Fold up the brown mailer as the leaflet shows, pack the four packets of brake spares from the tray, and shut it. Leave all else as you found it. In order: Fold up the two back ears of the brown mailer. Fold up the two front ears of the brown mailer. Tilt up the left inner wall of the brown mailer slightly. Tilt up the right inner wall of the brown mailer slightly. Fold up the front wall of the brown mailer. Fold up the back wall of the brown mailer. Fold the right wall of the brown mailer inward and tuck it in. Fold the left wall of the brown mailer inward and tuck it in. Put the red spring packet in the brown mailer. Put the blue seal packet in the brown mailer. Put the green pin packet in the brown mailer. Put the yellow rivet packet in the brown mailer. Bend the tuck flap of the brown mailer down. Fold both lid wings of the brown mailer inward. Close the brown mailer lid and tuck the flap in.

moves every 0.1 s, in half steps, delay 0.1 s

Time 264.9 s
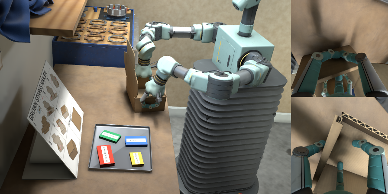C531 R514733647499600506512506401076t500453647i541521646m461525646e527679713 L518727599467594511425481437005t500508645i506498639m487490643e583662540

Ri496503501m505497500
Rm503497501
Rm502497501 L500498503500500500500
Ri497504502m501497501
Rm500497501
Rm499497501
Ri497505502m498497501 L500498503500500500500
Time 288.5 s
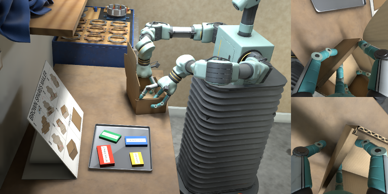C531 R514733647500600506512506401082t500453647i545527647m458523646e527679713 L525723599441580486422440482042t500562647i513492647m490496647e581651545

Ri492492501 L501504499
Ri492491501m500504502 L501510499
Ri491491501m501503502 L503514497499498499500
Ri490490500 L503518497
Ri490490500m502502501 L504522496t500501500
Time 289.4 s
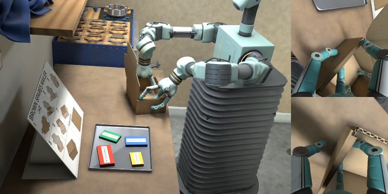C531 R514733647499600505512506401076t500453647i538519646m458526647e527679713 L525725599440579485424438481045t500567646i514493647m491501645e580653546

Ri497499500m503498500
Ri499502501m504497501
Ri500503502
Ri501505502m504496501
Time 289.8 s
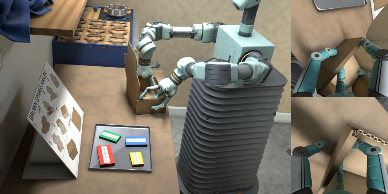C531 R514733647498600506512506401074t500453647i535517646m458526646e527679713 L525725599439578485424438482046t500568647i514492647m491501645e580653546

Ri502506502m505495501
R500500500500500500500i503507502
Ri504508502m505494501
Ri505509502
Ri506509501m503496500
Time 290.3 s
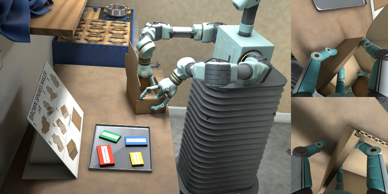C531 R514733647498600505512505401072t500453647i536519647m462522647e527679713 L525725599439578485424438482046t500568647i514492647m492501644e580653546

Ri506508501 Lt500488499i498500499
R501498499500500500500m498501499 Lt500484499i497500499
Ri505506500m497503499 Lt500482499
Lt500480500i496501499
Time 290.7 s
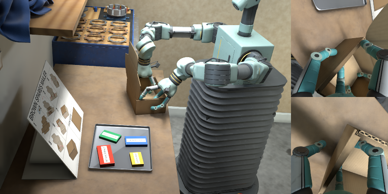C531 R514733647499600505512505401075t500453647i540524647m463521647e527679713 L525725599439578485424438481044t500566645i514492647m492501644e580653546

Rm498502500 Lt500480502
R503498500500500500500i503501500 Lt500482504i495503498
Ri502500500
Ri501499500
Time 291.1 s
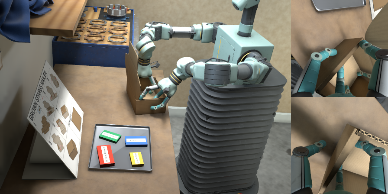C531 R514733647499600505512505401080t500453647i543527647m460523647e527679713 L525725599439578485424437481043t500564647i514492647m492499645e580652546

R500498500i499498500
Ri497497500
Rt500497500i501499500m496502500 L506510497t500499500i500501500m503500499
Ri501499500 L504500499t500500499i500500501m500501500
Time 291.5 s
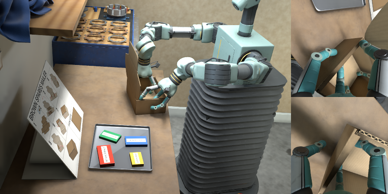C531 R514733647499600505512505401079t500453647i542525647m460523647e527679713 L525725599439578485425437482043t500564647i514492647m492499645e580652546

L504486499t500501500i501499500m499499500
Ri501500500 L503470500t500501501i502498500m498497500
R503498503501500501500 L506452500t500503501i504497500m497497500
R504496507507500501500 L509434503t500505500i510494500m490492500
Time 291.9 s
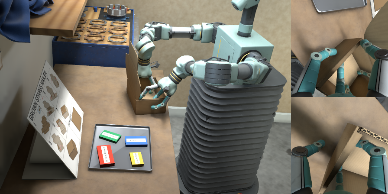C531 R514733647499600505512505401084t500450647i543525647m457525647e527679713 L525723598441580485423439481048t500567647i515491647m489498646e581651546

R504476507i501500500 L513422501501500499500t500512499i524486499m476483501
R504442504 L517416497503496497500t500507499i529483499m470479501
R504402504503498500500 L521426479507488490500t500501499i523487499m472482500
R506370506 L527444453513478482500t500495500m483489500e549472473
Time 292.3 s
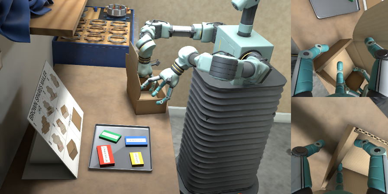C531 R514726648499600508512508401084t500450647i544525647m457525647e527673712 L527710597443581485422441479097t500576646i542475647m461478647e587643544

R507366516501486501500 L529464433517470474500t500493501e555488461
R504384527503466503500 L531476421520464472500t500493500
R502408538503444506500 L526486414520462469500t500493500
R497424548504432507500 L518490411520460469500t500493500
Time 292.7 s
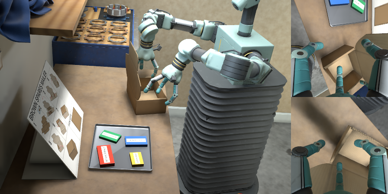C531 R515707651496600509526509404084t500450647i544525647m457525647e528658714 L532705586458590485420456459101t500567647i547473646m453473647e596642537

R496428552504428507500 L499496407520462469500t500494500
R496428552504426507500 L481502403518462470500t500494500
R495428551504426507500 L460508404518466473500t500494500
R492428551504426507500 L443514407514472477500t500493500
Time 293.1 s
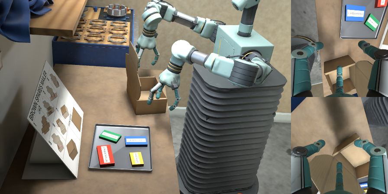C531 R513697658490599508558513419084t500450647i544525647m457525647e530650721 L532705572475596488424473441096t500560647i547473646m453473647e600644534

R486428554504426507500 L429518416511476480500
R481428557504426507500 L420520421510480484500
R475428560504426507500 L416520426508482486500
R468428561504426507500 L415520427507484487500
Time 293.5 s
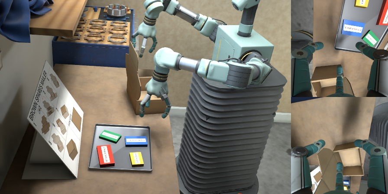C531 R510684667482598504587517454084t500450647i544525647m457525647e536639732 L519709556489599494431488429093t500555647i547473646m453473647e593648537

R461430562506426508500 L416522428507484487500
R457432564504428507500 L422524431506484489500
R454432564504428507500 L429532438507484490500
R452432565504428507500 L445544451506484491500
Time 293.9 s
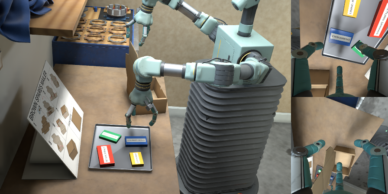C531 R504675675479598499597521487084t500450647i544525647m457525647e540635739 L508713546496600497436495423093t500555647i547473646m453473647e583651544

R449430565503428508500 L462550465504488493500
R448430567504426510500 L480536480503492497500
R455436560503434508500 L494518492501496499500
R472454540503454506500
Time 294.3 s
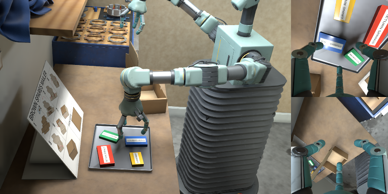C531 R495664685477597491593525526084t500450647i544525647m457525647e545631746 L501720541500600500441500419093t500555647i547473646m453473647e572659553

R489476520
hold
hold
hold
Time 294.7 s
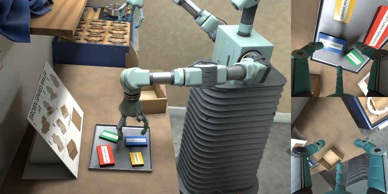C531 R492660689477597489588526540084t500450647i544525647m457525647e547629747 L501720540500600500441500419093t500555647i547473646m453473647e571660554

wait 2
L506496503
R506498500 L507494501
hold
L507496501
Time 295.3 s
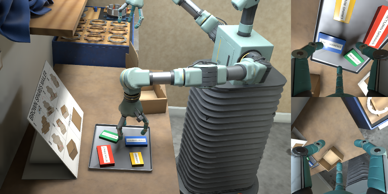C531 R492660689476597489588526540084t500450647i544525647m457525647e547629747 L502720540500600500441500419093t500555647i547473646m453473647e571659553

hold
hold
hold
B500501499
B502509495
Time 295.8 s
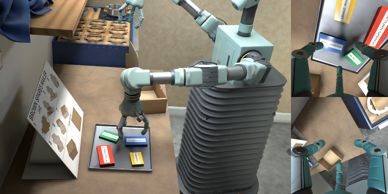C531 R493660688476597489588526540084t500450647i544525647m457525647e547629747 L502720540500600500441500419093t500555647i547473646m453473647e572659553

B505522487
B508538478
B511550471
B514559466
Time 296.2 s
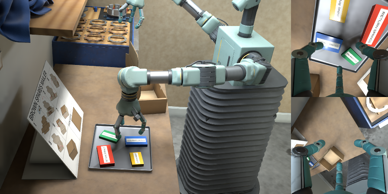C531 R494660686476596489589526536084t500450647i544525647m457525647e551629739 L497720537500600499438500422093t500555647i547473646m453473647e566659544

B515563464
B514562464
R501498507 B512555468
B510544474
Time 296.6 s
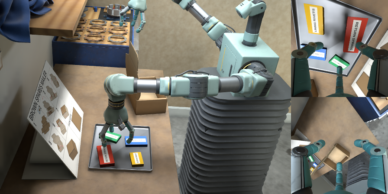C531 R496660674475597492592526529084t500450647i544525647m457525647e557629726 L486721526500600500432500427093t500555647i547473646m453473647e557659531

B507531482
B504516491
hold
hold
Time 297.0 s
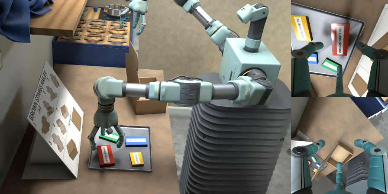C531 R496660668475597494594526523084t500450647i544525647m457525647e561629717 L479721521500600500427500431093t500555647i547473646m453473647e550659521

hold
hold
hold
hold
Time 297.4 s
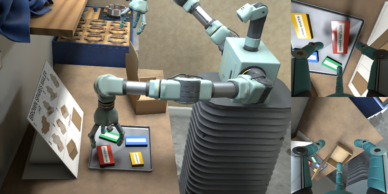C531 R497660670475596493594526523084t500450647i544525647m457525647e561629717 L479720522500600500427500431093t500555647i547473646m453473647e550659521

hold
hold
hold
hold
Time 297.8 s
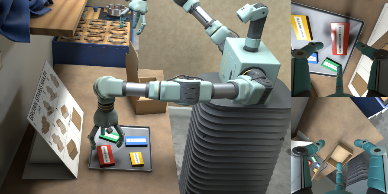C531 R496660669475597493594526524084t500450647i544525647m457525647e561629717 L479720521500600500428500431093t500555647i547473646m453473647e550659521

hold
hold
L503528503t500495500i494504500m506503500
L501556507t500490500i489506500m510505500
L501568507t500490500i489506500m510506500
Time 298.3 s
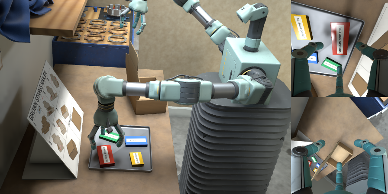C531 R496660669475597493594526524084t500450647i544525647m457525647e561629717 L479721521500600500428500431091t500553647i546473646m454474647e550659521

L503556506t500489500i490506500m510506500
L503536503t500492500i498501500m506503500
L504522501t500496499i495503499m505503499
L504512501t500499500i497502500m503502500
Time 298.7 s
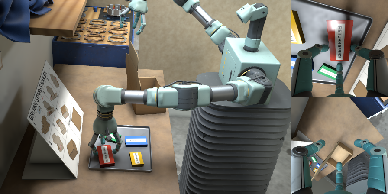C531 R496660669475597493594526523084t500450647i544525647m457525647e561629717 L478731522500600500428500431064t500540647i535480647m466480647e549665521

Lt500499500i499501500m502501500
L504502501t500494499i496503499m505503498
Lt500490498i492506498m509505497
Lt500490498i490507497m510506497
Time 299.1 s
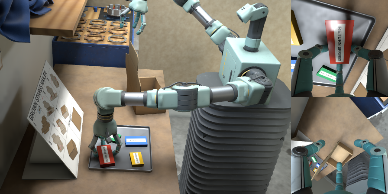C531 R497660669475597493594526523084t500450647i544525647m457525647e561629717 L478732522500600500428500431060t500539646i534480646m469482646e549666521

hold
Lm508505498
hold
L506496500
L506494500
L506488500
L504476501
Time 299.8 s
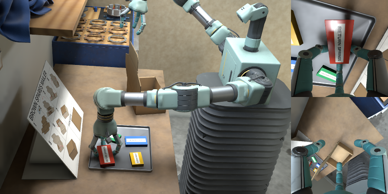C531 R496660669475597493594526523084t500450647i544525647m457525647e561629717 L478732522500600500428500431057t500538646i533480646m471483646e549666521

L504456501
L504438501
L504430501
L504432501
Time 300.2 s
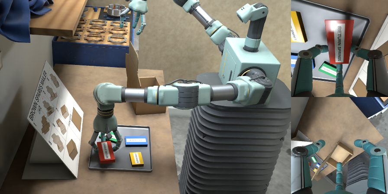C531 R496660669475597493594526524084t500450647i544525647m457525647e561629717 L478725522500600500428500431057t500538646i533480646m471483646e550662521

L504452501
L504472501i491508498
hold
hold
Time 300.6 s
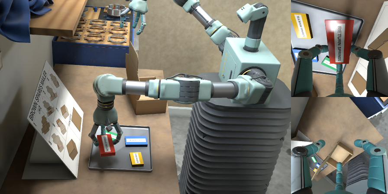C531 R497660669475597493594526523084t500450647i544525647m457525647e561629717 L478719522500600500428500431057t500538646i533481646m471483646e549659522

hold
L531462520
L558432541
L588426562
L605448573
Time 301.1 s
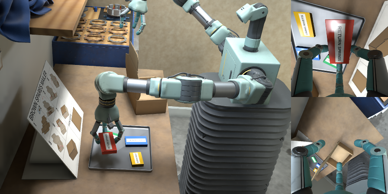C531 R496660669475597493594526524084t500450647i544525647m457525647e561629717 L481715525500600500428500431057t500538646i533481646m471483646e552655519

L616474581
L625484593m506505498
L634488598
L638488602
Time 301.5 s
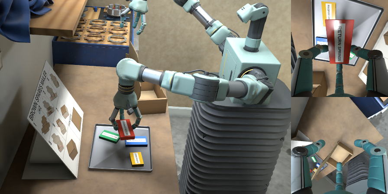C531 R497660669475597493594526523084t500450647i544525647m457525647e561629717 L498709537500600499428499431057t500538646i533481646m471483646e563647508

L639488604
L636488607
L622488618
L603488632
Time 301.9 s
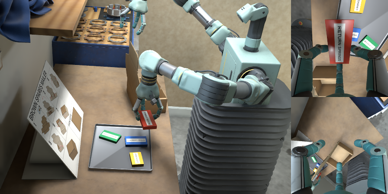C531 R497660669475597493594526523084t500450647i544525647m457525647e561629717 L519707554499600499428499431057t500538646i533481646m471483646e568645503

L569488649
L531488660i492509497m504503499
L497488665
L474490666
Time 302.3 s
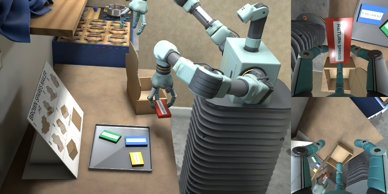C531 R497660669475597493594526524084t500450647i544525647m457525647e561629717 L532705576500600499428499431055t500538646i532480646m473485645e561643512

L461490664t500491498i492510497m503502500
L454490663
L453490662
L454492660
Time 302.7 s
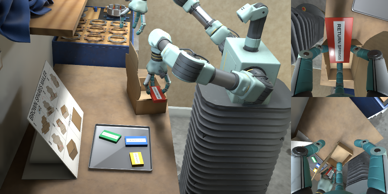C531 R496660669475597493594526523084t500450647i544525647m457525647e561629717 L526704602501600499428500431055t500538646i533481646m473485646e549641536

L460512640
L470546608i492511497m502501499
L481582565
L492606528
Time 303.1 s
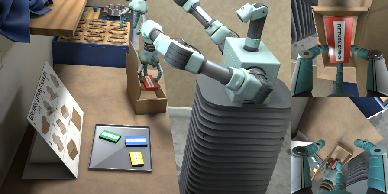C531 R496660669475597493594526523084t500450647i544525647m457525647e561629717 L519705626501600499428500431055t500538646i533481646m473485646e544643561

L499612507
L501606499
L503588497
L503566500
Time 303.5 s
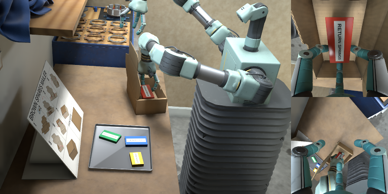C531 R496660669475597493594526523084t500450647i544525647m457525647e561629717 L517723630501600500428500431055t500538646i533481646m473485645e541655564

L503542500
hold
hold
L501500496i492510497m501500500
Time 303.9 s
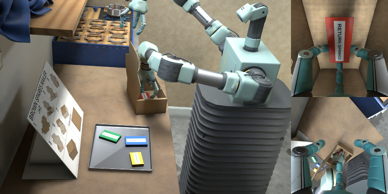C531 R496660669475597493594526523084t500450647i544525647m457525647e561629717 L517732630500600500428500431055t500538646i533481646m473485645e539661565

hold
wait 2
Rt500504500i496498500m504498500 L503496497t500493499i494507498
Rt500505500 L503494497t500498500i498503500m501500500
Rt500505500i496498500m504498500 L503490497t500501500i501500500m499500500
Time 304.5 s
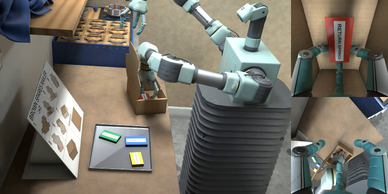C531 R496660669475597493594526523083t500451647i544525647m457525647e561629717 L517732630500600500428500431055t500538646i533481646m473485646e539661564

Rt500505500i496498500m504498500 L501478499t500502500i502499500m498499500
Rt500505500i496497500m504497500 L504442499t500503500i502499500m496498500
Rt500506500i496497500m504497500 L504400499t500504500i503498500m496497500
Rt500506500i496497500m504497500 L507368496t500508500i507496500m488493501
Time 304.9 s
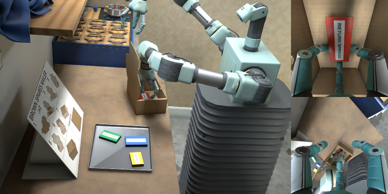C531 R496660669475597493594526523071t500457647i539522647m462522647e561629717 L517730630500600500427500431060t500540647i535480647m471484646e540659564

Rt500506500i495498500m505498500 L511360486501498501500i506496500m489493501
Rt500506500i495498500m505498500 L522386449500488500500
Rt500506500i495498500m505498500 L533420409500478500500
Rt500506500i495497500m505497500 L542458370500468500500m498499500
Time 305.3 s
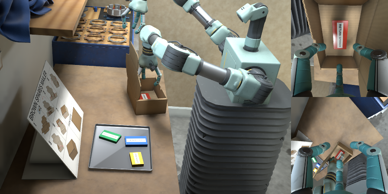C531 R497660669475597493594526523059t500465647i534520647m467519647e561629717 L519709628500600500428500430078t500548647i541476647m460477647e543646562

Rt500506500i495497500m504497500 L547482353500464500500
Rt500506500i495497500m504497500 L550496344501462499500
Rt500506500i495497500m504497500 L550502344499460499500
Rt500506500i495497500m505497500 L544504344499458499500
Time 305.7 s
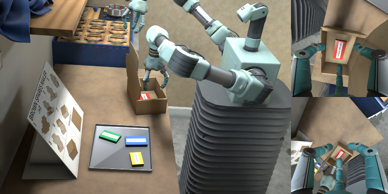C531 R496660669475597493594526524045t500472647i528516647m472516647e561629717 L525705607499600500443500418080t500548647i542476647m459476647e548642540

Rt500506500i495497500m505498500 L534508343499452499500
Rt500506500i495497500m505498500 L513512344500444500500
Rt500506500i495497500m505497500 L489516349500436500500
Rt500506500i495497500m504497500 L462520362499430499500e553524415
